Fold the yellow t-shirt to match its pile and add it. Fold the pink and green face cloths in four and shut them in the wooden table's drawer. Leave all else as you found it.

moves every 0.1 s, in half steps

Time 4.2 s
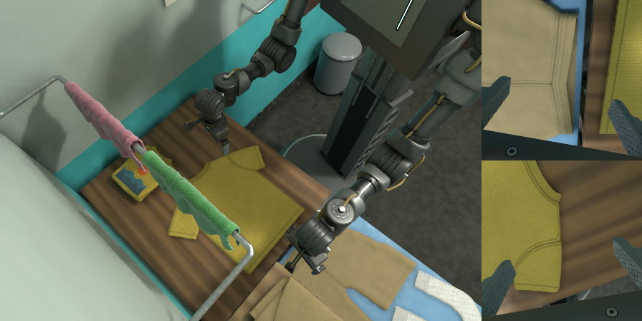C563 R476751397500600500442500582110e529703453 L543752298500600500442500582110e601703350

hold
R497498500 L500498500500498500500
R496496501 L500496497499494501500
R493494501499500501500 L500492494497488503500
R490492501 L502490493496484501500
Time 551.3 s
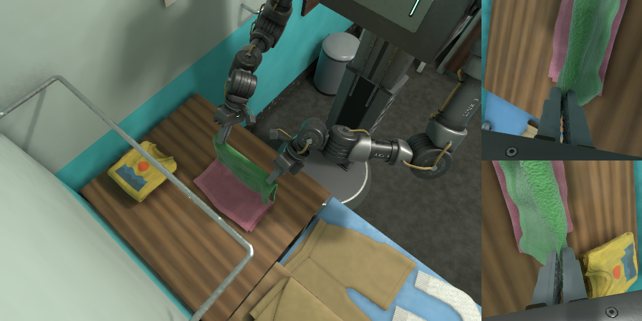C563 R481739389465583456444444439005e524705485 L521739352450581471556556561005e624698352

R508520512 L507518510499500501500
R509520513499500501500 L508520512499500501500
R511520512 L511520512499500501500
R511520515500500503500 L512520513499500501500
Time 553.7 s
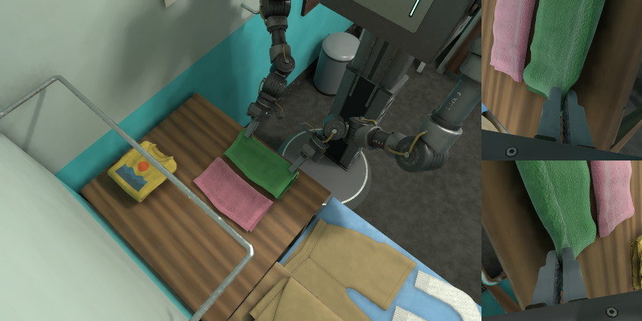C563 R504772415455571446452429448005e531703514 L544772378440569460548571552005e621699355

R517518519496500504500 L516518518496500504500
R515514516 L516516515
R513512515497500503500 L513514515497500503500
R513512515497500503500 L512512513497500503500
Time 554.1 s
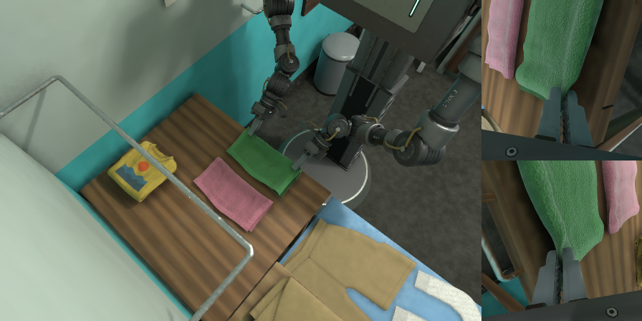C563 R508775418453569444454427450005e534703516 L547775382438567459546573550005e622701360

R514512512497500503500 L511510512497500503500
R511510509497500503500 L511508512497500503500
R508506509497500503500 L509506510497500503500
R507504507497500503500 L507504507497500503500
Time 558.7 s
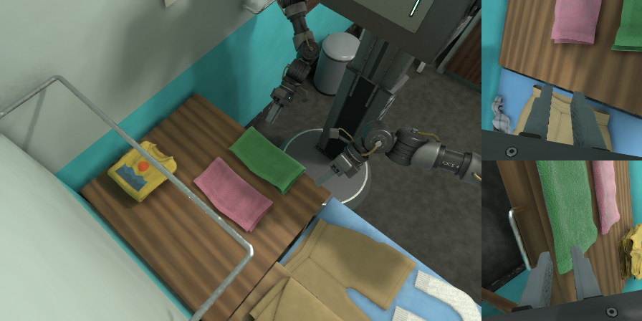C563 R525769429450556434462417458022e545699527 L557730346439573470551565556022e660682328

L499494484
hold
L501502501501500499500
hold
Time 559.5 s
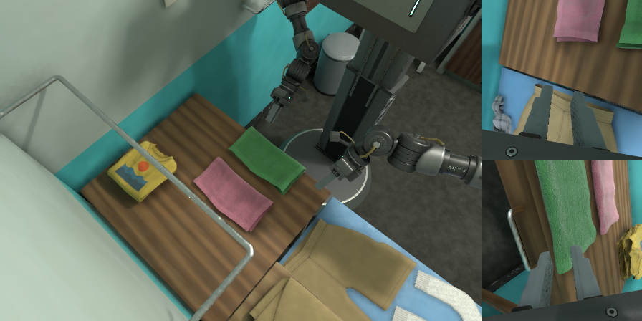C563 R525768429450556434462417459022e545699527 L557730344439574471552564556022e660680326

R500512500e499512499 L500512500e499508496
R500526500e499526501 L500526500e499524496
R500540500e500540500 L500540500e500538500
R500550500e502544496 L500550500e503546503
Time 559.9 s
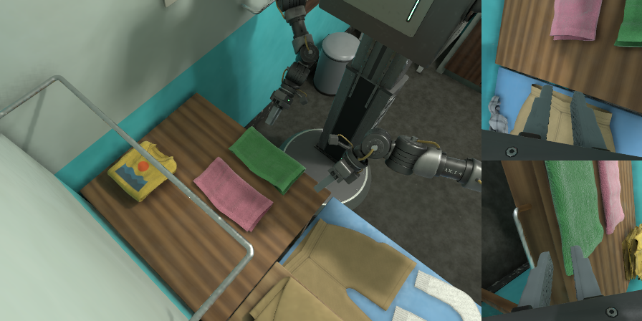C563 R525774429450556434462417459022e545704527 L557735344439574471552564556022e660685326

R500552500e502546496 L500554500e501548504
R500546500e501544499 L500546500e501544501
R500544500e500542500 L501544501e501544501
R500540500e500542500 L500540500e500542500
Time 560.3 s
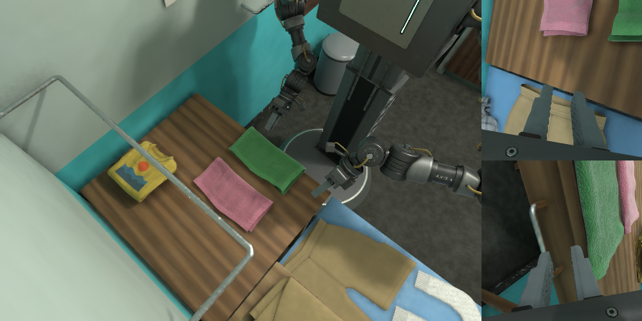C563 R525784429450556434462417459022e545714526 L557745344439574471552564556022e660695327

R500540500e499542501 L500540500e500542500
R500540500e499542501 L499538501e499540499
R500542500e500542500 L501540501e500542500
R500536500e500540503 L500536500e500540497
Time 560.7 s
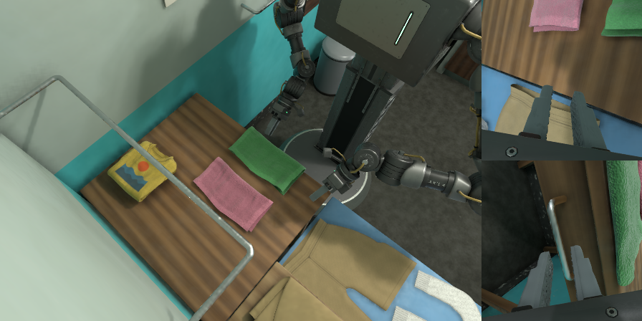C563 R525793429450556434462417459022e545723526 L557754344439574471552564556022e660704327

R500522500e498532507 L500524500e499530496
Re498516504
hold
hold
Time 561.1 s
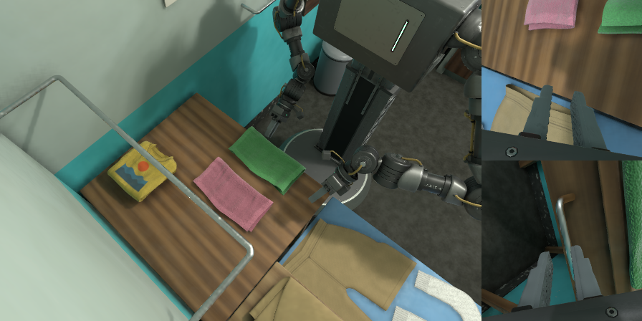C563 R525796429450556434462417459022e545727527 L557757344439574471552564556022e660708326

hold
hold
R496502498500500500508
R495502497
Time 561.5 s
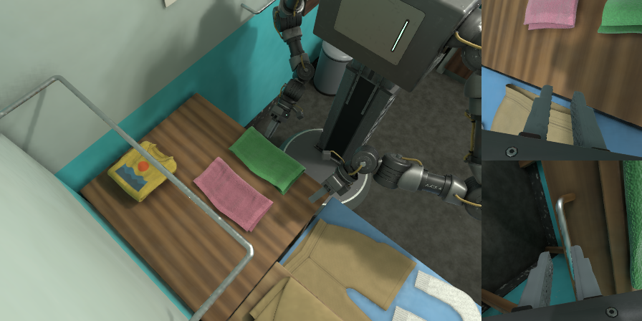C563 R524796429450556434462417459028e545727527 L557757344439574471552564556022e660707326

R492500494
R490500492499502501500
R489500491
R489502491
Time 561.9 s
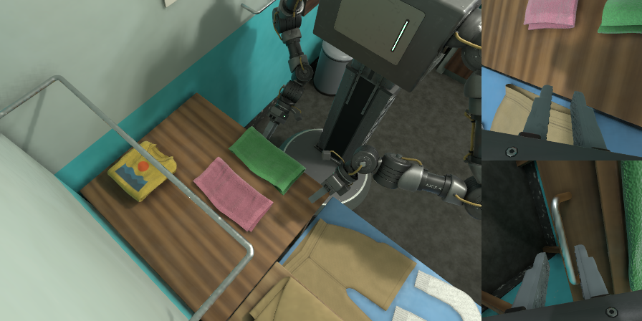C563 R523796427449555434462417459030e545727526 L557757344439574471552564556022e660708326

R488504489
R486508488
R485512484
R484516482
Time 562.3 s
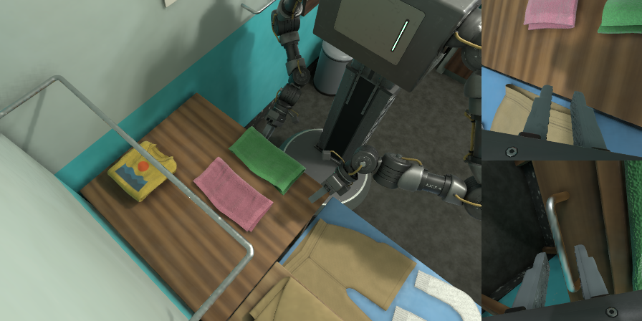C563 R520798424449555434462417460030e543729523 L557757344439574471552564556022e660708326

R480520481
R481522482
R488514487
hold
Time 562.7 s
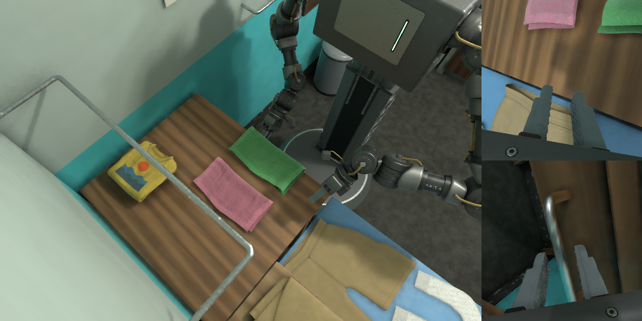C563 R516802421449555434462417459030e542730519 L557757344439574471552564556022e660708326

hold
hold
hold
R500500500500500500470
hold
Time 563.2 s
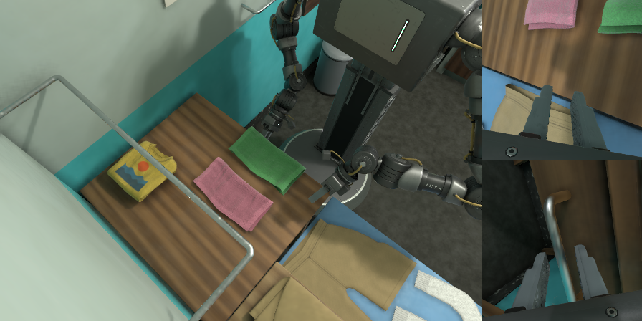C563 R516801421449555434462417459029e542730519 L557757344439574471552564556022e660708326

hold
hold
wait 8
R503502503
R507502507
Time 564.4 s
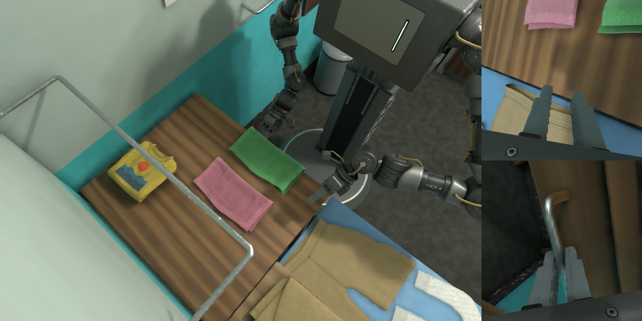C563 R516801421449555434463417460010e542730519 L557757344439574471552564556022e660708326

R509502510
R513502515501500499500
R516502518
R517502519
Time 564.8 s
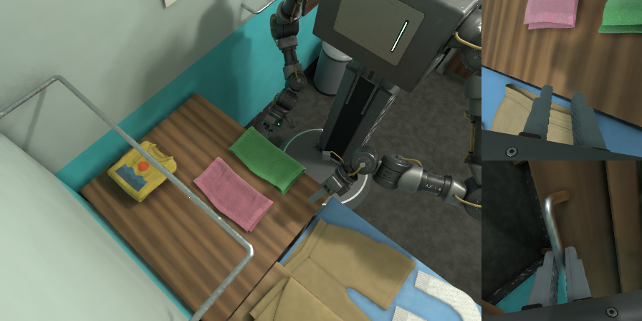C563 R517801422449555434463416460010e542730519 L557757344439574472552564556022e660708326

R517502519
R517502519
R516502518
R516502518
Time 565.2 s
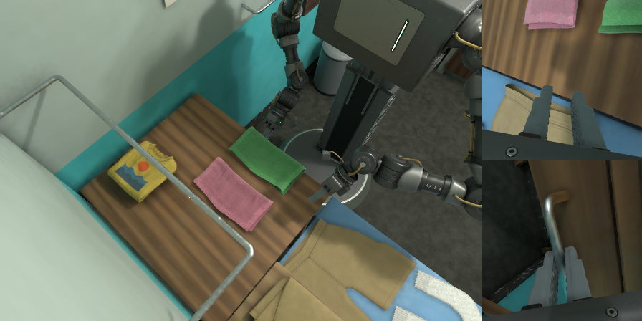C563 R519801423449555434463416460010e543730521 L557757344439574472552564556022e660708326

R517502519
R517502519
R517502519
R517502519
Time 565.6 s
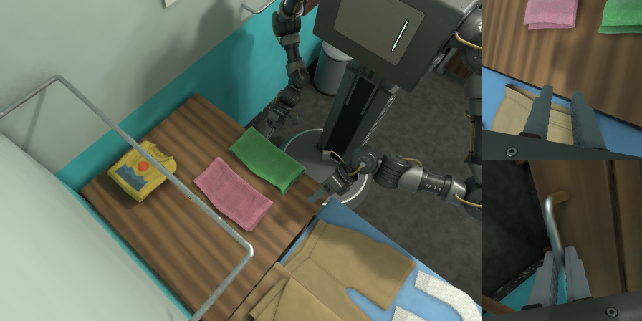C563 R520801425449555434463416460010e544729522 L557757344439574472552564556022e660708326

R517500519
R517500519
R515500516
hold
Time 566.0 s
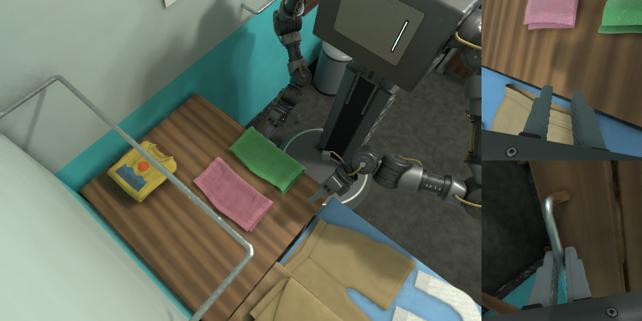C563 R522801427449555434463416460010e545729523 L557757344439574472552564556022e660708326

hold
hold
R512500511
R515500514
R518500517
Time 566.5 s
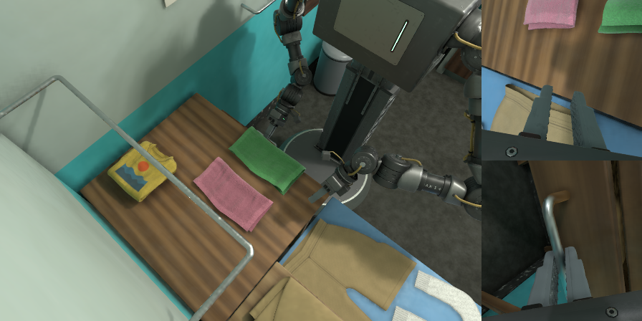C563 R523801428449555434463416460010e546728524 L557757344439574472552564556022e660708326

R519500518
R519500518
R518500517
R518500517
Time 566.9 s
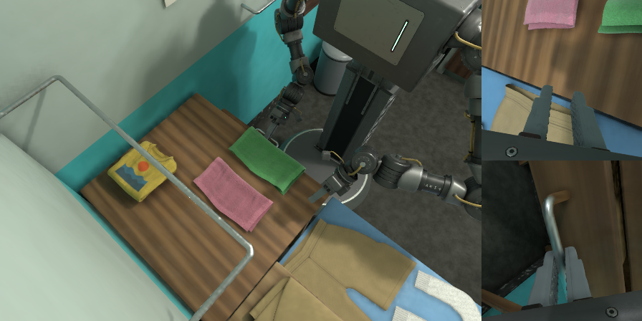C563 R524801430449555434463416460010e547728525 L557757344439574472552564556022e660708326

R519500518
R519500518
R519500518
R519500518
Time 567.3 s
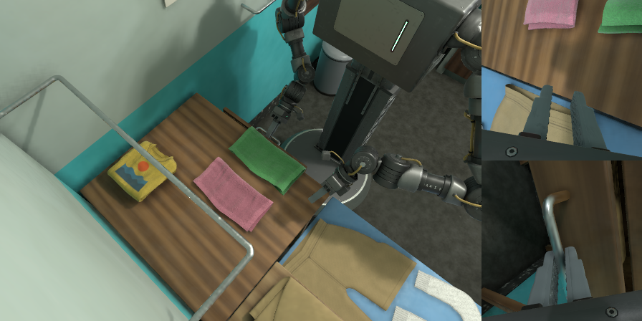C563 R526801432449555434463416460010e548727526 L557757344439574472552564556022e660708326

R519500518
R518500517
R518500517
R519500518
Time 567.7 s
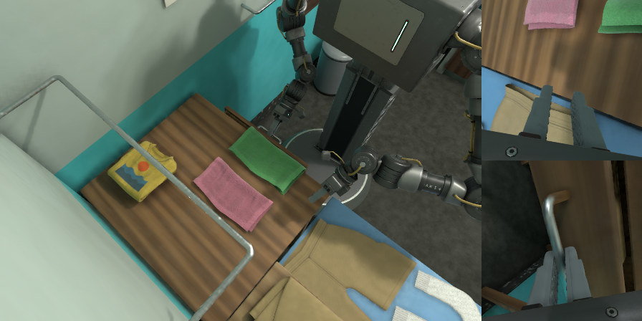C563 R528801433449555434463416460010e549727527 L557757344439574472552564556022e660708326

R519500518
R519500518
R519500518
R519500518
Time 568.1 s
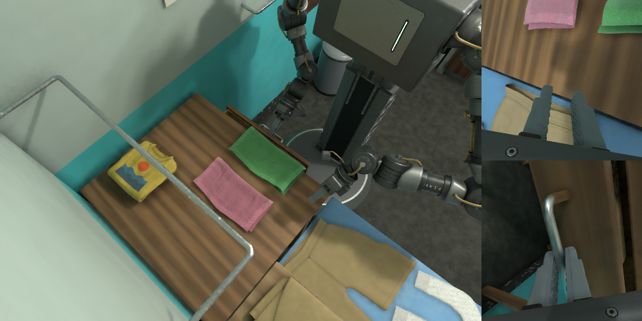C563 R529801435449555434463416460010e550726529 L557757344439574472552564556022e660708326

R519500518
R518500517
R519500518
R519500518
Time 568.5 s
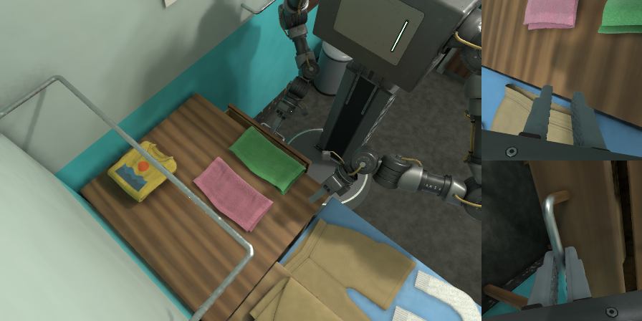C563 R531801437449555434463416460010e551726530 L557757344439574472552564556022e660708326

R519500518
R518500517
R519500518
R519500518
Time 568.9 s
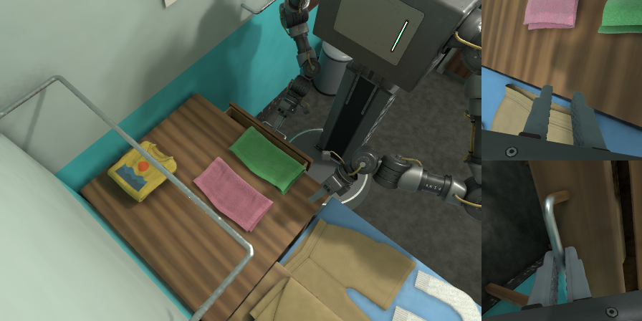C563 R533801439449555434463416460010e552725531 L557757344439574472552564556022e660708326

R519500518
R518500517
R520500517
R520500517
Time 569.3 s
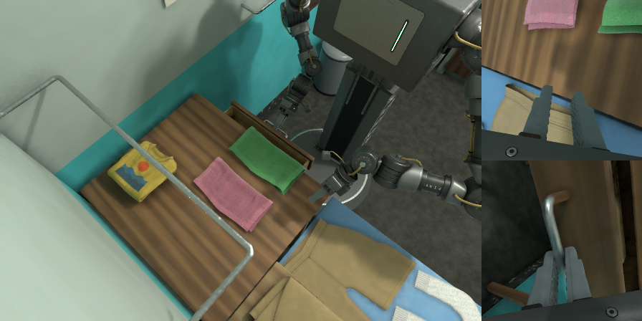C563 R534801441449555434463416460010e553725532 L557757344439574472552564556022e660708326

R520500517
R519500515
R520500517
R520500517
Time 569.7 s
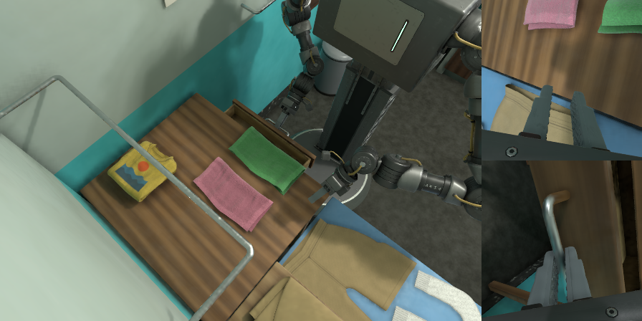C563 R536801443449555434463416460010e554724533 L557757344439574472552564556022e660708326

R520500517
R520500517
R520500517
R520500517
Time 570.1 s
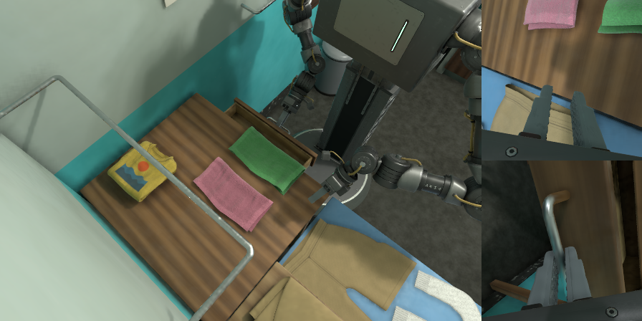C563 R538801445449555434463416460010e555723534 L557757344439574472552564556022e660708326

R520500517
R520500517e503496506
R520500517
R519500515
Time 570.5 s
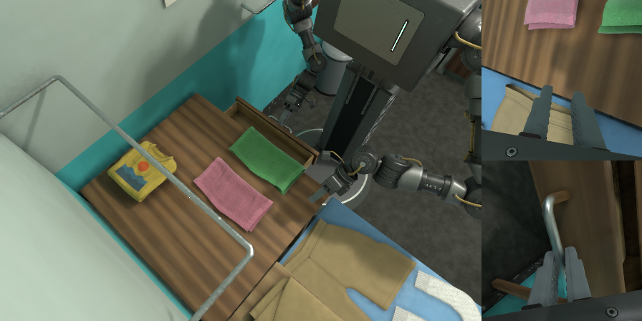C563 R539801447449555434463416460010e556723535 L557757344439574471552564556022e660707326

R519500515
R520500517
R522500518
R520500517
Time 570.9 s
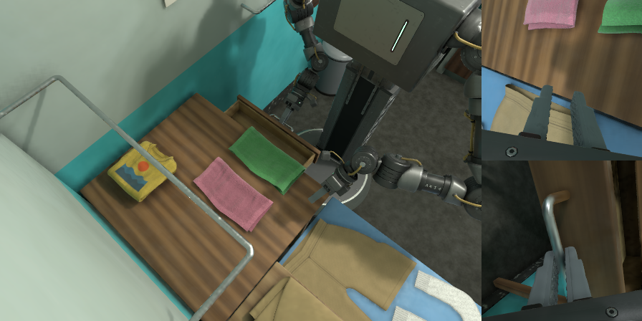C563 R541801448449555434463416460010e557722535 L557757344439574472552564556022e660707326

R520500517
R520500517
R520500517
R520500517
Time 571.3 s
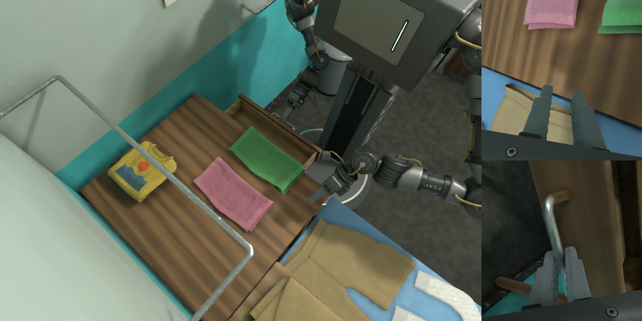C563 R543801450449555434463416460010e558722536 L557757344439574472552564556022e660707326

R520500517
R520500517
R520500517
R520500517
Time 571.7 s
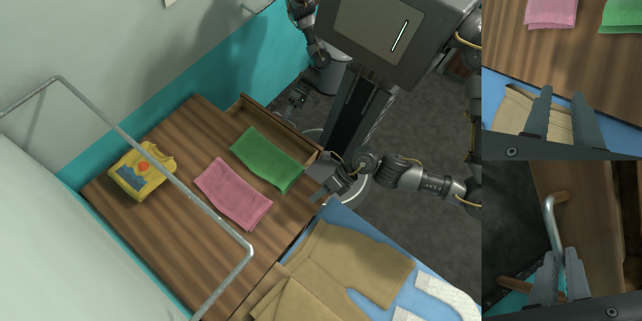C563 R544801452449555434463416460010e559721537 L557757344439574472552564556022e660707326

R520498517
R520498517
R522498515
R522498515
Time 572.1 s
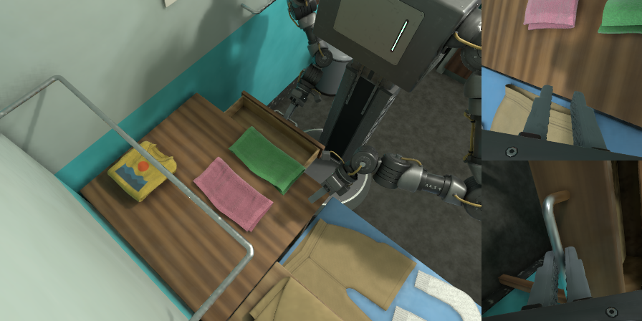C563 R546801454449555434463417459010e560720538 L557757344439574472552564556022e660707326

R522498515
R522498515
R522498515
R522498515
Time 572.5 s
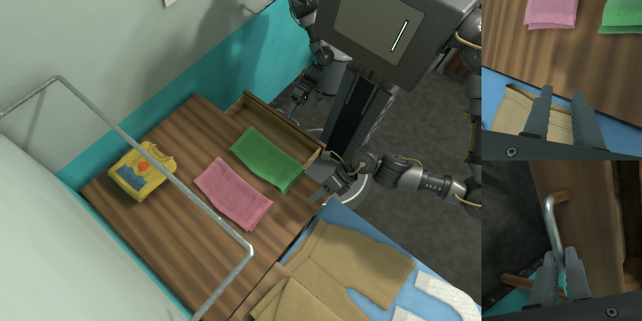C563 R548801456449555434463417460010e561720539 L557757344439574472552564556022e660707326

R522498515
R522498515
R522498515
R522498515
